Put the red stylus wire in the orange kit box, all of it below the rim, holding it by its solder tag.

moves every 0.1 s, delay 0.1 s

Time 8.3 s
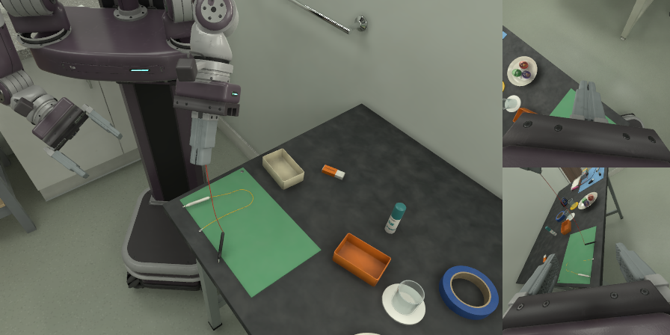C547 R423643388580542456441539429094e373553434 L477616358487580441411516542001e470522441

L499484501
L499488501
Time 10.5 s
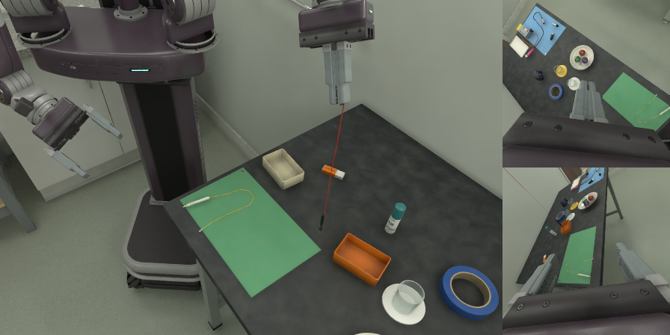C547 R423643388580542456441538429094e373553434 L533590363510581443414537537001e483522446

L528499503500498495500
L523499503500498495500
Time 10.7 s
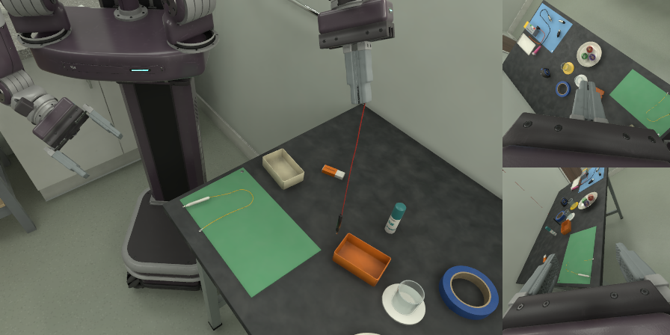C547 R423643388580542456441538429094e373553434 L540590363514581443415540536001e486524445

L517500503500498496500
L513501503500499497500
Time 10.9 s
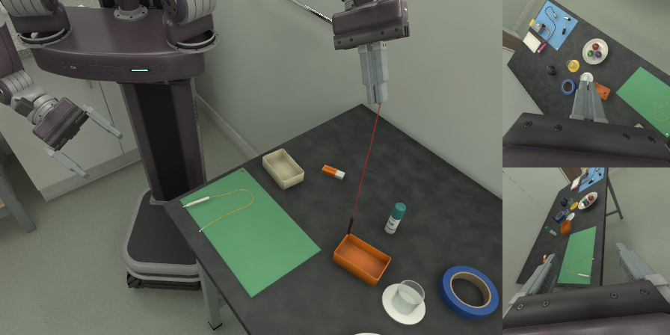C547 R423643388580542456441538429094e373553434 L546591363518581443416543535001e488525444

L511502502
L508503502500499498500
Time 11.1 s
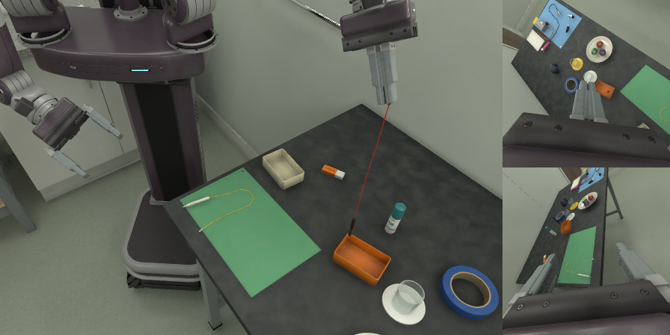C547 R423643388580542456441538429094e373553434 L549591364520580444417544534001e490526443

L504502502
hold
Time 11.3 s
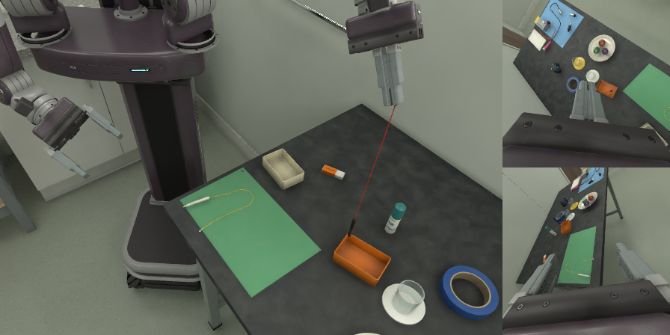C547 R423643388580542456441538429094e373553434 L552592364521580444417545534001e491526443

hold
hold
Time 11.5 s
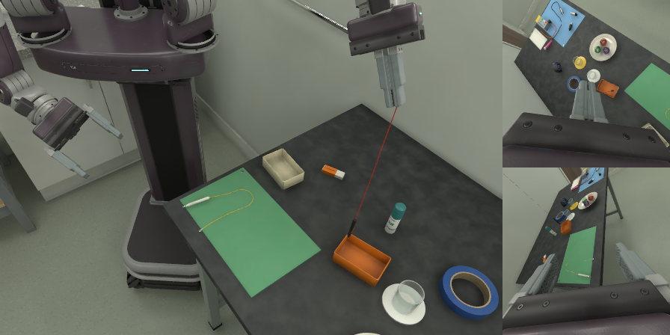C547 R423643388580542456441538429094e372553434 L552592364521580444417545533001e491526443

hold
hold
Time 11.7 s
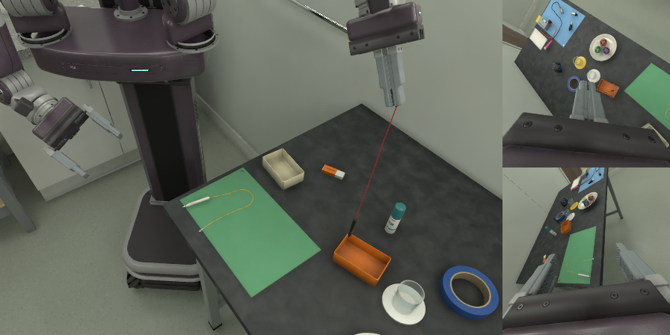C547 R423643388580542456441538429094e372553434 L552592364521580444417545533001e491526443

L498498502
hold
